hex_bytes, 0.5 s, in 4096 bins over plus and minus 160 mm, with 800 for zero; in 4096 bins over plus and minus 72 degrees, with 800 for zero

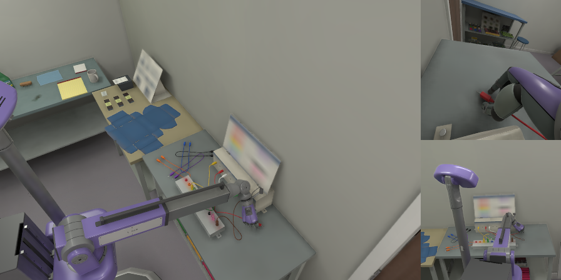R 207 1373 766, 34 94 7, 0 7 -100, 8, tips 15 29 122, 15 66 123, 6 36 87, -8 32 78, -18 32 70. Base. Camera 1392, -2 70 71, 100 3 0

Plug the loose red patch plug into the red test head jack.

7EE80383E800800800FEA8068618078047DA7F8800800800800800800800800800800800800
